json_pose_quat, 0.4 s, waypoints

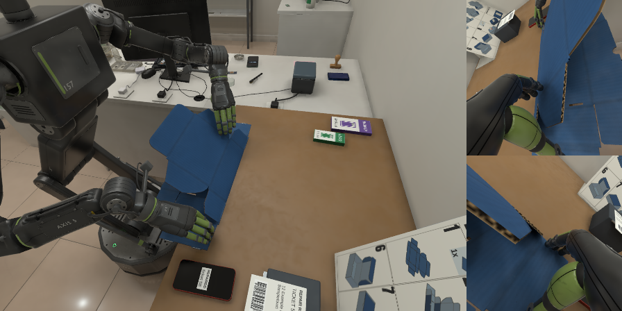R 484 -253 14, 3 6 -100, 99 16 4, 96, tips 15 -14 122, 21 106 124, 4 110 124, -12 107 122, -28 104 102. L 474 129 92, -1 0 -100, -38 92 0, 96, tips 15 12 123, 22 -108 123, 4 -106 126, -13 -107 121, -28 -104 102. Base. Camera 708 -509 609, -20 67 -72, 97 24 -6
{"right": {"position": [0.484, -0.253, 0.014], "rotation": [0.008, -0.646, -0.763, -0.032], "gripper": 0.096, "thumb": [0.015, -0.014, 0.122], "index": [0.021, 0.106, 0.124], "middle": [0.004, 0.110, 0.124], "ring": [-0.012, 0.107, 0.122], "little": [-0.028, 0.104, 0.102]}, "left": {"position": [0.474, 0.129, 0.092], "rotation": [0.003, 0.194, -0.981, -0.002], "gripper": 0.096, "thumb": [0.015, 0.012, 0.123], "index": [0.022, -0.108, 0.123], "middle": [0.004, -0.106, 0.126], "ring": [-0.013, -0.107, 0.121], "little": [-0.028, -0.104, 0.102]}, "base": [0.000, 0.000, 0.000]}

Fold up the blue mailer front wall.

{"right": {"position": [0.479, -0.253, -0.007], "rotation": [0.024, -0.647, -0.762, -0.021], "gripper": 0.092, "thumb": [0.017, -0.004, 0.125], "index": [0.021, 0.105, 0.124], "middle": [0.003, 0.102, 0.127], "ring": [-0.013, 0.107, 0.122]}, "left": {"position": [0.474, 0.129, 0.091], "rotation": [0.002, 0.196, -0.981, -0.004], "gripper": 0.095, "index": [0.021, -0.101, 0.125], "ring": [-0.013, -0.107, 0.122]}}
